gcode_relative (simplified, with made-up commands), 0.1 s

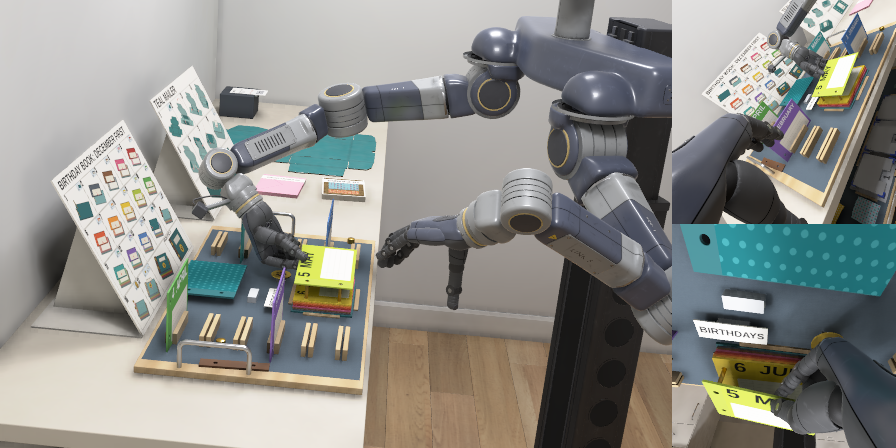R 478 -62 82, -71 70 -10, -8 -23 -97, 0, tips 15 43 124, 16 54 125, 7 45 63, -10 42 56, -22 41 51. L 374 328 206, 14 -22 -97, -54 80 -26, 96, tips 15 12 123, 21 -106 124, 4 -106 125, -13 -107 122, -28 -104 102. Base. Camera 835 1600 763, -23 -91 -34, -97 22 7

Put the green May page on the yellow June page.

T1 G91 G1 X0.2 Y0.2 Z-3.3 A-0.6 B0.2 C-0.1 S0.0
